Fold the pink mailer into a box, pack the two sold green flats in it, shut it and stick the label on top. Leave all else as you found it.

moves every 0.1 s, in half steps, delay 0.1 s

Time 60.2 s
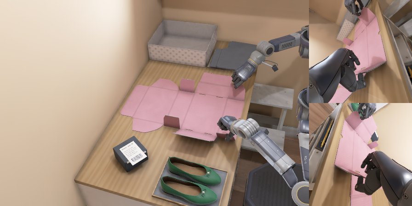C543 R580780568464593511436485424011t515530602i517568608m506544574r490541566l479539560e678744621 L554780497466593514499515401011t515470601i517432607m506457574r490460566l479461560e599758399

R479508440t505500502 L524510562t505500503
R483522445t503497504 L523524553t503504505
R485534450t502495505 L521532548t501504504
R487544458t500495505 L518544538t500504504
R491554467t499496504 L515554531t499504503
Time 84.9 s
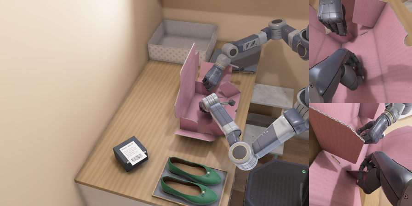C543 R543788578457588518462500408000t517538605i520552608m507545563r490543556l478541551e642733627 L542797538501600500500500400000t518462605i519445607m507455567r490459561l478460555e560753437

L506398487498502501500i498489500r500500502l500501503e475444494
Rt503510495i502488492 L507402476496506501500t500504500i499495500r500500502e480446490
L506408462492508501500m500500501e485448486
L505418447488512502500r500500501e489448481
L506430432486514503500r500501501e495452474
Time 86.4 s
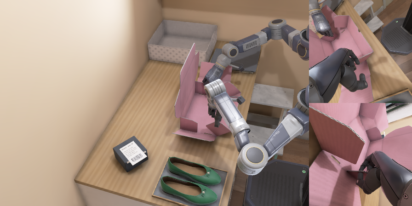C543 R543788578457588518462500408000t517537606i519552608m507545563r490543556l478541551e642733627 L544764491489594468467466412018t517476607i517430608m506456574r490460566l478461559e560727415

hold
Lt504499501i500497502m500500501
Lt526485503i499479508m500501515r500501505l501500502
Lt544466496i501458508m498471545r498491535l500501513
Lt545448482i504441494m497419544r494449554l492478540
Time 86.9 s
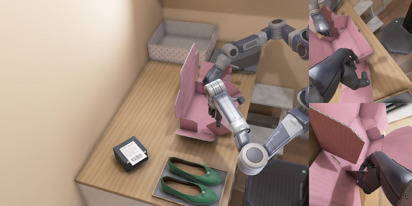C543 R543788578457588518462500408000t517537606i519552608m507545563r490543556l478541551e642733627 L544764491488594468467466412016t542464610i516409616m505456594r490461575l479462563e560727415

Lt523441469i508453486m499398515r493405532l482436537
Lt496448467i508473485m501421487r492405497l478418511
Lt487469479i506490492m501463480r498441477l486438488
Lt493488489i503500499m500491493r500483488l496475485
Lt497499502i500517509m500509505r502499499l501495495
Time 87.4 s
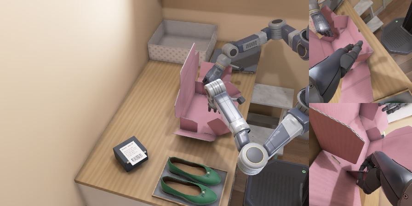C543 R543788578457588518462500408000t517537606i519552608m507545563r490543556l478541551e642733627 L544764491488594468467466412026t560398574i525361601m504352607r481358600l458382590e560727415

Lt503503504i498539511m500533513r502520512l502507505
Lt504505506i498547502m501552508r503544513l506527511
Lt501504504i499538495m501549497r504555504l508540505
Lt500503503i499520493m500530493r503541494l507540497
Lt501502502i500508497m500512496r501521493l504524493
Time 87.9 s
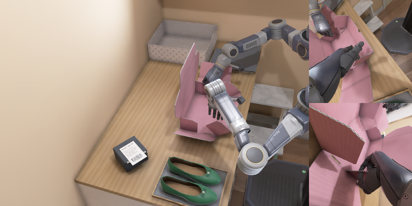C543 R543788578457588518462500408000t517537606i519552608m507545563r490543556l478541551e642733627 L544764491488594468467466412000t562402579i523414607m505408615r486409612l466414598e560727415

Lt503502501m500505498r500507496
Ll501504498
L501510497t501501500
L502530493
L500536494
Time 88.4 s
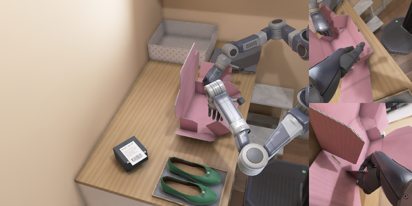C543 R543788578457588518462500408000t517537606i519552608m507545563r490543556l478541551e642733627 L544767490488594468467466412000t564404580i523419605m505416611r487421606l469432591e561729415

L497528497
L490518501
L481512507
L470508511m500496502
L460506514
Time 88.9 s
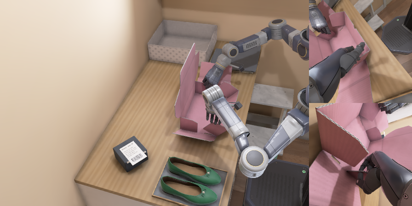C543 R543788578456588518462500408000t517537606i519552608m507545563r490543556l478541551e642733627 L541770491488594469467467412000t564404580i523419605m505420609r487421606l468432591e561732415

L457508515m499494503e480488528
Rt504510496i503488491 L457510517
L458514519m499495502
L460520518
L462524518
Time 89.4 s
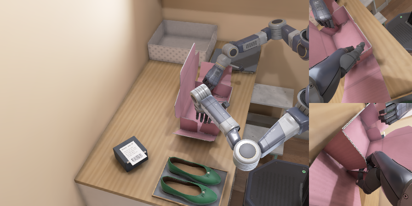C543 R543788578457588518462500408000t517537606i519551608m507545563r490543556l478541551e642733627 L528774496489594469467467412000t564404580i523419605m504414612r487421606l468432591e556731424

L463526515m500499501
L474524511
L491518503
L502512499m501500500
L505512496
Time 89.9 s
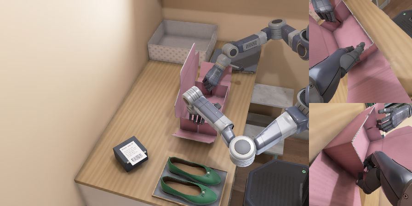C543 R543788578457588518462500408000t518537606i519551608m507545563r490543556l478541551e642733627 L523778499489594469467467411000t564404580i523420604m504414612r487421606l468432591e555732428

Rt502505498i501494496 L505512496i500499501
Rt501500500i500499500 Lm501500500
Rt500498500i500501500
Rt500497500i500503500 L502512495i500498502m501500500
Rt500496500i500504500
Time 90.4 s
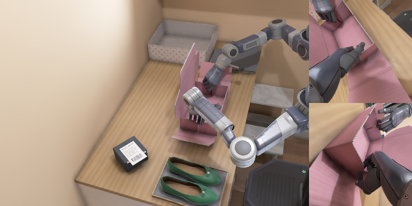C543 R543788578457588518462500408000t518536606i519552608m507545562r490543556l478541551e642733627 L523778499489595470468468411000t564404580i523421604m505416611r487421606l468432591e555733427

Rt500494499i499511500m500499503r500499502l500499502 Li500497502
Rt499490500i498513500m500499504r500497503l500499504 Li500497503
Rt500494501i498511500m500499508r500499505l500499503
R500502500t500497501m499499513r500499503l501498503 Li500496503
Rm499499513r500501504l501498503
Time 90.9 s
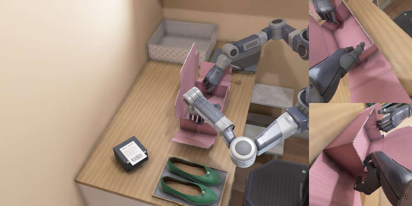C543 R544788578457588518462500408014t517526606i517567608m507544565r490541560l478540555e642733627 L523778499489595470468468411000t564404580i522421604m505416611r487421606l468432591e555733427

R499492503499500498500m499501511r500499505l501499503
R499470503498500494500m500503511r500499505e491474503 Li501496502
R498446505496500489500t499492501i499508500m500502509l500500502
R500426506495500485500t498487503i498512503m500501504 Li502496503
R514428521492502488500t499493500i499506499m500500498
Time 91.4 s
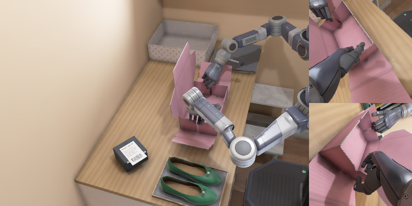C543 R544779578461591516462500408020t517523607i517572608m506545580r490540566l479539559e641728627 L523778499489595470467468411000t564404580i523420605m505416611r487422605l468432591e555733427

R528448543488504496500t498491506i499510508m500500496 Li502496503m499500500
R539462563488506502500t499490512i499515516m500499495e565508509 L505512496r500499501
R543466568487506505500t498480516i499523515e568510506 Li501496502
R543468568487506505500t499476510i500521506m500499498e562514502
R540468566486508503500t503482503e559518498 Lr500499501
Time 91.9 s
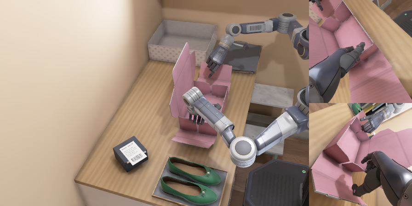C543 R552766592463593507458490410054t515502623i514598625m506544575r490540566l478539559e653726629 L523778499489595470468468411000t564404580i523420606m504415611r487422605l468432591e555733427

R540466566486508503500t501491499e552512497
R540466566486506503500t500497499e543508495
R531474551490504501500 Li502496501
R514488523
L504512494494502500500i502497501
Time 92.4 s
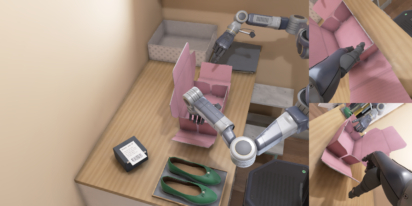C543 R562758608461592499453479414071t515488623i515604624m506544575r490540566l478539559e666730628 L523778499489595470468468411000t564404580i523419605m504416611r487422606l468432591e555733427

hold
Lr499499501
L504512494
hold
R501498497 Lr499498501
Li501498502
hold
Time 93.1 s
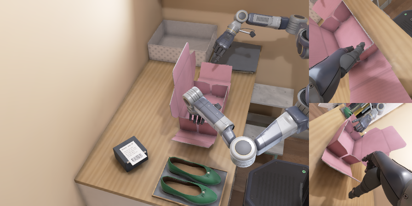C543 R562758608461592499453479414071t515488623i515604624m506544575r490540566l478539559e666730628 L523778499488595470468468411000t564404580i523419605m504416611r487422606l468432591e555733427

hold
Li502498501
Ri501502499m500500501
Ri503502500m500501515r500499505l501500502
Ri504502500m499515536r499505532l501498518 Lr500498501
Ri505502499m498547546r497534553l498515543
Rm498559534r497556549l494550545
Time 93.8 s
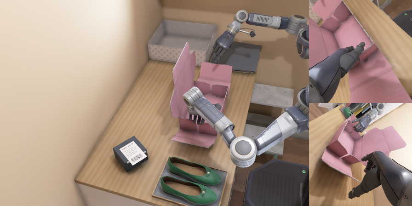C543 R562758608461592499453479414074t515488623i518605624m505549601r490539586l480536570e666730628 L523778499488595470468468411000t564404580i523420605m504416611r487422606l468432591e555733427

Rm499548514r499561524l491562526 Li501497502
Ri501503499m500520501r500538503l493549502
Rm500508500r500518497l500520495
Rl501508496
Rl501505497
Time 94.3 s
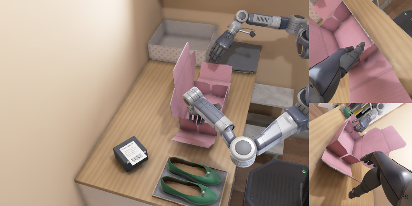C543 R562758608461592499453479414096t515488623i521603625m504604625r487605622l471599605e666730628 L523778499488595470468468411000t564404580i523420605m504416611r487422606l468432591e555733427

hold
Lr499498501
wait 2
R501496502499504503500t500512502i500494501m500493500r500492500l500494503
R500494506495506504500t500517502i500489501m500488500r500487500l500489505 Li502497502
R499492509494506502500r500487500l500489505
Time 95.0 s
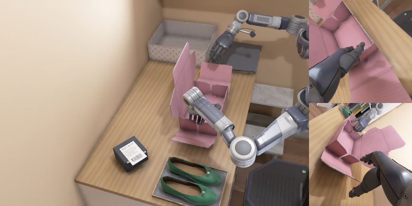C543 R562758609460592499452478415092t515493624i521599626m504603626r487603621l473598606e667730628 L523778499488595470468468411000t564404580i523420605m504416611r487422606l468432591e555733427

R500494511494504502500t500511500i500495499m500489500r500487500l500488502
R499496509494504502500t500510500i500494499m500489500r500487500l500488501
R499496509492506503500t500511499i500492499m500488499r500487500l500489500 Li501496502
R500496511493506505500t500511500i500491500m500488500r500488500l500490500
R501496510495506504500t500510500i500490500m500488500r500488500l500489500
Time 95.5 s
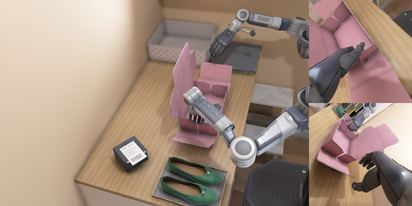C543 R561757612457590495448471420054t515515624i521585625m504583625r487580621l473577609e668733627 L523778499488595470468468411000t564404580i523420605m504416611r487421606l468432591e555733427

R501498508495504504500t500509500i500488500m500488500r500488500l500490500
R499500509495504504500t500509500i500488500m500488500r500489500l500496500 Li502497502
R499502509493504505500t500509500i500487500m500493500r500495500l500497500
R501504508493504505500t500503500i500494500m500495500r500497500
R501506508495504504500t500501500i500497500m500499500
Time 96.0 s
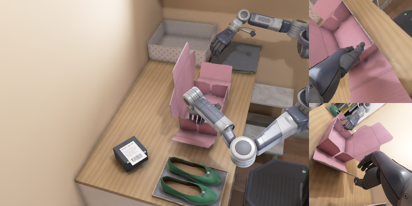C543 R561757614454588492447465423026t515527625i521568626m504568625r487567621l472568610e669736626 L523778499488595470468468411000t564404580i523419605m504416611r487421606l468432591e555733427

R501506510495504504500t501506499i500496499m500497500e503508497
R501510508493502505500t500502500i500497500r500499500e505510496 Lr500499500
R503514508493502505500t500506498i500496499e502520493
R503516508493502505500t500499500i501500500e501524491 Li502497501
R503518508496502506500i500501500e501524491
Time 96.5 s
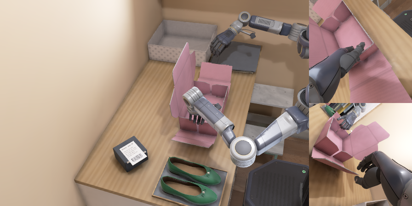C543 R561760618449585487446457427017t515532623i521563625m504565625r487565621l472567610e671741624 L523778499489595470468468411000t564404580i523419605m504416611r487422605l468432591e555733427

R502522506496500506500e501524491 Lr499499501
R501526504496500506500e499524490
R499536498494500506500e497530486
R499548492493500505500 Li501498502
R499554490493500505500
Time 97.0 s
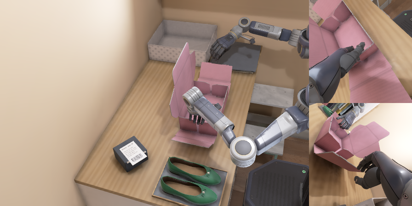C543 R561768618445582483448451430020t515529624i521565625m504565625r487565621l472567610e671747622 L523778499488595470468468411000t564404580i523419605m504416611r487422605l468432591e555733427

R497552486493500505500
R491528474492498507500
R484500459490494508500e489516493 Lr500498502
R478474442487488505500e478502504
R471458430486484503500e465494510
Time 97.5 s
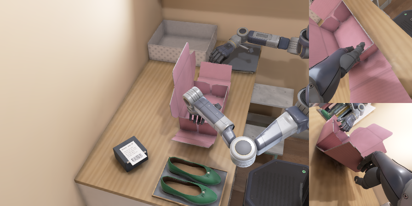C543 R558774609442576473455441433020t515529624i521565625m504565625r487565621l472567610e668756617 L523778499488595470468468411000t564404580i523420605m504416611r487422606l468432591e555733427

R466456423487482500500e457492511
R464462417489480498500t500496500i500503500m500504500r500503500l500503500e453492510
R466474415492480496500i500504500m500503500e448492508 Li502497501r499499500
R466488415496480495500t500496500i500506500m500504500r500504500l500504500e445490507
R466500416503480490500t500496500i501507500m500504500r500504500l500504500e439480509
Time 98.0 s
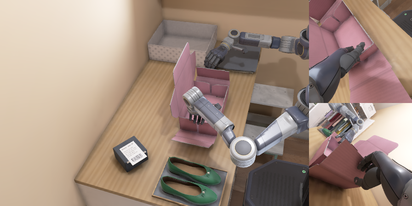C543 R549766589449574457464436432026t515526624i521566625m504568625r487568621l472569610e658754620 L523778499488595470468468411000t564404580i523420605m504416611r487422606l468432591e555733427

R469508424511482488500t500496500i501508500m500504500r500504500l500504500e436472510 Li502496502
R476514449516482486500t500495500i501509500m500505500r500505500l500505500e440462510
R487518475522482484500t500496500i500508500r500504500l500504500 Li501496502
R495520491525490487500t500494500i500509500m500505500r500506500l500506500
R499518496524498489500r500504500
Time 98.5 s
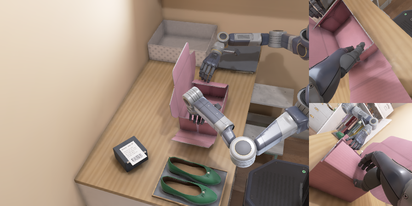C543 R544770575468587463470453417042t515519624i521579625m504574625r487575621l472577610e641744623 L523778499488595470468468411000t564404580i523419605m504416611r487422606l468432591e555733427

R501512497515500495500 Li501497502
hold
Ri500500501 Lr500498501
Ri500498501
R499502496502500499500t500497500i500501501m500504500r500504500l500503500
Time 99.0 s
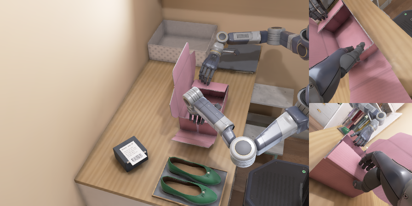C543 R544772576470590468469459414048t515516624i521582625m504577625r487578621l472580610e640741624 L523778499488595470468468411000t564404580i523419605m504416611r487422606l468432591e555733427

R496514489515500495500i500501500
R493526481528502490500t500499500i500499500m500501500r500501500l500501500 Li502498502
R497522484528502490500i500497500e473454507
R499516492523500492500t500501500i500496500
R499512496521500493500r500499500
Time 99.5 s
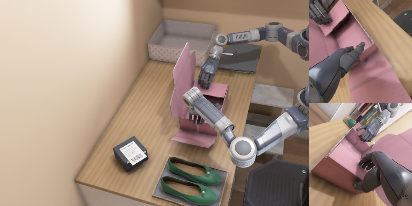C543 R543776573476596485466477409050t515515624i521581626m504579625r487580621l472581610e636735625 L523778499488595470468468411000t564404580i523420605m504415611r487422606l468432591e555733427

R499512498521500493500t500503500i500496500m500497500r500496500l500498500 Li502497501
R501514497523500500500t500505500m500498500l500497500
R504518499526502508500t500507499i500496499r500495500l500495500
R506518500522502514500t501507499i500496499m500498499r500495500l500494500
R506516500517500517500t501506499i500496499m500497499e515486507
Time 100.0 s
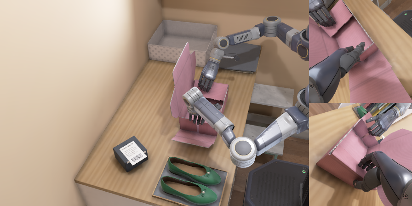C543 R543781574474596507465497406041t515520624i521576625m504576625r487574621l472576610e634727626 L523778499488595470468468411000t564404580i523420605m504416611r487422606l468432591e555733427

R506514500515500518500i500497500r500497500e517490507 Li501497502r499499501
R506512500515500518500t500504500i500497500m500498500r500498500l500498500
R506510500514500521500r500498500
R506508500512500523500t500503500i500498500m500498500r500498500l500498500
R506506500512500523500t500504500i500497500m500498500r500498500l501498500
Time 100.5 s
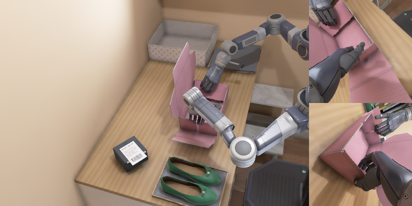C543 R544783575458589518465502406034t515524624i521573625m504573625r487570621l472573610e638725627 L523778499488595470468468411000t564404580i523420605m504416611r487422606l468432591e555733427

R506508500510498522500t501505499i500497500m500498500r500498500l501497500
R505512502508498523500t501506499i500496500m500498500e524512502
R503516508508500523500t501507499i500495500m500497500r500498500
R503518509505500521500t501507499m500497500l500498500
R503518509505500520500t500507499i500493499m500497500r500498500
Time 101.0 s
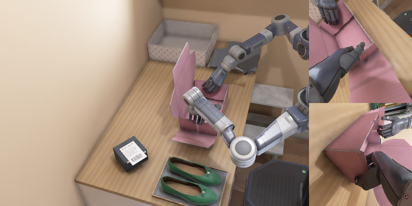C543 R545785576440576525465503406026t515529623i521570625m504570625r487568621l473570610e646728628 L523778499488595470468468411000t564404580i523420605m504416611r487422606l468432591e555733427

R501514508505500513500t501507499i500492499m500497500r500498500l500497499
Rt501508498i500490498m500497499r500497500
Rt501509498i500489498m500497499l500498500
Rt501510497m500497499r500498500l500498500
Rt501511497i500489498m500497500
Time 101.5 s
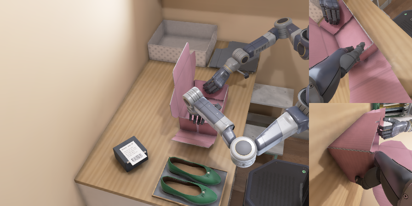C543 R545786576433570525466501406021t515531623i520569625m504566624r487564621l473566609e651733628 L523778499488595470468468411000t564404580i523420605m504416611r487422606l468432591e555733427

Rt502513496i500488497m500497499r500499500
R500512506503502497500t502514496i500487497m500496499r500499500 Li502497502
R500518506505502496500t502515496i500486497l500499500
R499522504507500495500t503515495i500486496m500496499r500499500
R501526504509500495500t504516495i500487496m501496499r500498500l500499500
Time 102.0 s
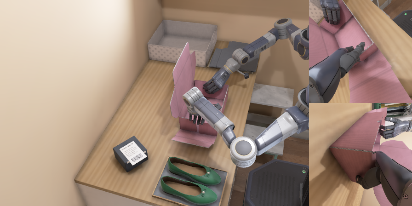C543 R545787577434570527465504406014t513534622i520564624m504562623r487563621l473564609e650734628 L523778499488595470468468411000t564404580i523420605m504416611r487422606l468432591e555733427

R503528501t505518494m501496499l500498500 Lr500498501
R506528500
R506532500t505521493i500490498m500497500r500499500
R508536499t506522492r500499500l500499500
R508538499t506524490i500490497m500497499r500498500l500499500 Lr500499500
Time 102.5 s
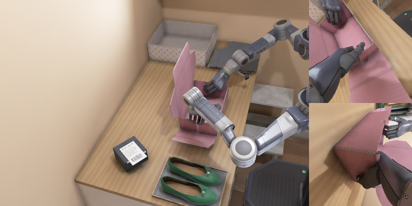C543 R545789577436571529464506407009t511535622i520559623m505559623r487561621l473562609e650735627 L523778499488595470468468411000t564404580i523420605m504416611r487421606l468432591e555733427

R508540499t508526490i500489497m500496499r500497500l500497500
Rt509527489i500490496m500496499
Rt507521493i500494498m500498500l500499500 Li502498501
Rt503507498i500499499m500501500r500501500l500501500
Rt501500500i500501500m500502500r500502500l500502500
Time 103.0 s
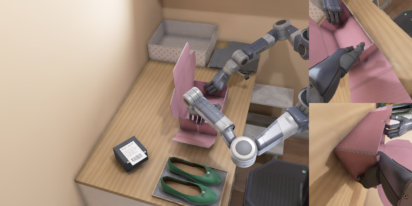C543 R546790576439573530463507407005t508535623i521555623m504556623r487558621l472560609e648735627 L523778499489595470468468411000t564404580i523420605m504416611r487422606l468432591e555733427

Lr499499501
hold
Li501497502
Rt502505499
R502526506505498509500t502502498i500504500m500504500r500504500l500504500 L499510498
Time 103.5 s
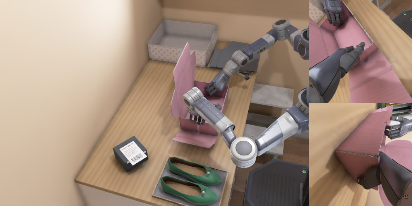C543 R546791575439574529464507407010t507531623i521556623m504557622r487559621l472561609e648735627 L523778499488595470467468411000t564404580i524419605m504416611r487422606l468432591e555733427

R506518504515496505500 L496500499
R507510502522496503500 L490486501
R505508502519498506500t502502499 L494462502e491470505
L503438497499498503500i499502499e493462498
L500428483510498503500r500501499e503472480
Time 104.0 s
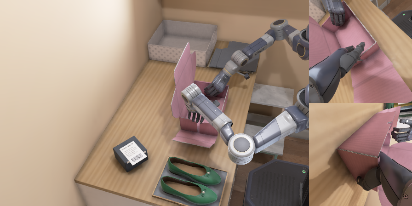C543 R547791576440572535467517407013t509532621i521559623m504561623r487563621l472565609e646734627 L522773499488594468467466412000t564404580i525417607m504415611r486421606l468432591e554730428

Rt500501500 L493434468520496502500i499502498
L485452458526496501500i499501499
L482470455530496502500
Rt500501500 L482480455530496502500
R504510501t500501501 L484484455530494502500
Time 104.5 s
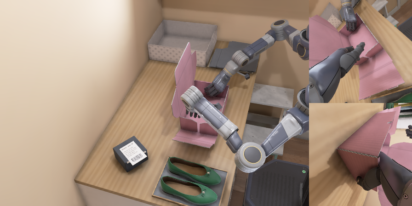C543 R547791576440572535466517407014t510532622i521559623m504561623r487563621l472565609e647735627 L518759490487599489471486405000t564404580i523419605m504416611r486422606l468432591e559729418

Rt499501501 L484488455530494502500e534532465
L484490455530496502500e534530469
L483492457531496504500
L484496461529496503500
L491498475515498501500
